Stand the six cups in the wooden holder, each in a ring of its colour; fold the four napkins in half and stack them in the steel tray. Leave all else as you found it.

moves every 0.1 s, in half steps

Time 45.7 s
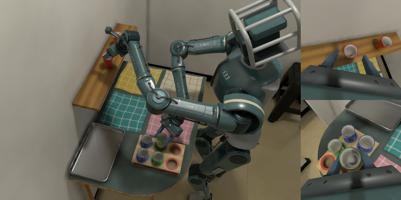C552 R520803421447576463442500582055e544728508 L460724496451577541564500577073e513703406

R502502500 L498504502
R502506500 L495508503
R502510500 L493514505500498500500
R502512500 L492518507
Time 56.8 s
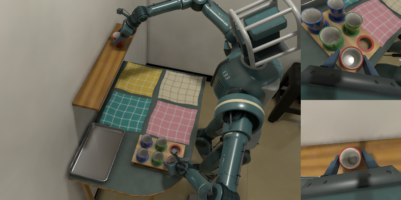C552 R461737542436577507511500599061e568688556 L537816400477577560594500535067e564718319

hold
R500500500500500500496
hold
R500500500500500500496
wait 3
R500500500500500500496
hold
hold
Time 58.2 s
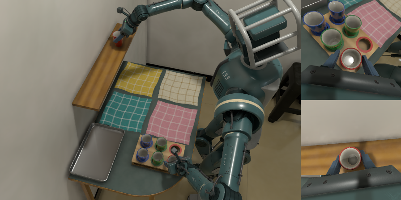C552 R461735541436577507511500599055e569687557 L536813400477577560594500535067e565716318

R507478497 L500458498
R509484498 L500456498
R515492495e505496505 L500460498e530480492
R524498493e516490510 L500466498e528484494
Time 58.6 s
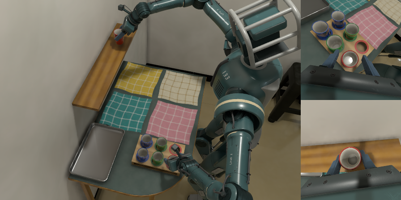C552 R464732541436577508511500599055e571685558 L537804400478577560594500535070e572710316

R533500489 L496472499498502500500
R542500486 L494478501496504499500
R551502482 L487482501494504501500
R555500481 L483484503492506500497
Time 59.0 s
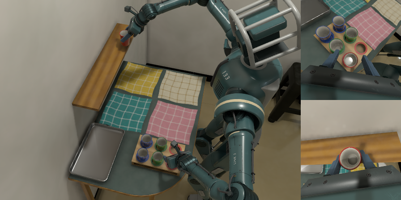C552 R473732538436576508511499599055e577683562 L535799400479578558594501533070e574708316

R557500479e541488521 L477484503488510499500
R558500477e537488518 L473484503486512499500
R556500477e536492516 L469484504484514499500
R554504477e532496515 L465484503482516498500
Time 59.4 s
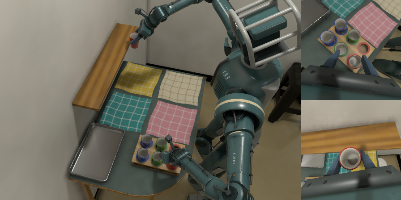C552 R485732533436576508511499599055e585681566 L529795400484584552597503524067e571710316

R550508476e526498512 L462486504480516500500
R545512473498498500500e522500511 L458486506478516499497
R544522466498494500500 L458488506478518499497
R543530460500492500500 L456488505478518499500
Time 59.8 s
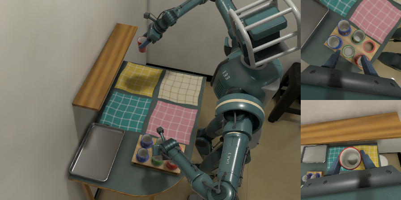C552 R496735527436576506509500600055e591681568 L520792401491592539599505510064e561714319

R542540456500490498500 L456488505478518499500
R539548451500486498500 L456488505478518499500
R538554445500484500500 L458490506478518499500
R539558441500484500500e484514499 L460490504478518499500
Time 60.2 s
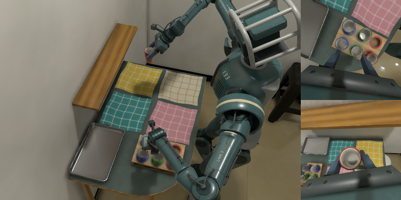C552 R505745516436577500500499600055e590685570 L511790402497597524600505495064e550719326

R537562438498482500500e477516495 L460490504478516499500
R536562436498482500500e471520494 L462490504480516500497
R536564434500482500500 L467492503482514500500
R535564432500480500500 L469494502486512499500e465498531
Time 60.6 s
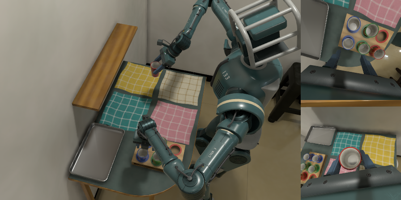C552 R513759503436577492487500599055e583689568 L503787403499600509598502482061e540721333

R533560431500480500500 L473494503488510499500
R532558433500482500500 L479496502490508500500
R530554433500482500500 L487498501492506500500
R530548435500482500500 L492498500496504501500
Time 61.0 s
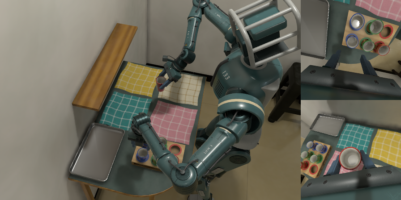C552 R520772488438577483472499596055e572698563 L498787403500600501597500476061e534720338

R528542436498484500500e454532466
R527536438498486500500 L498500500
R526528436500486500500 L500500500500500500500
R524524434500486500500
